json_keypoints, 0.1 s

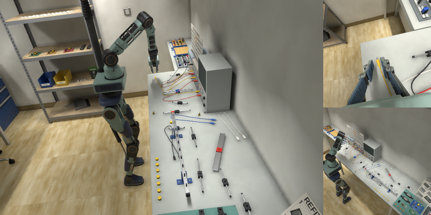R 330 416 88, -2 51 -86, 100 5 1, 26. Base. Camera 362 -1622 994, 0 84 -55, 99 -6 -10
{"arm": {"points": [332.6, 355.6, 191.2, 307.1, 415.1, 87.5, 353.2, 417.6, 87.9]}, "base": [0.0, 0.0, 0.000]}

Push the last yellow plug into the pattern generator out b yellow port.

{"arm": {"points": [335.8, 356.4, 180.2, 307.6, 414.4, 76.3, 353.4, 418.7, 76.6]}}
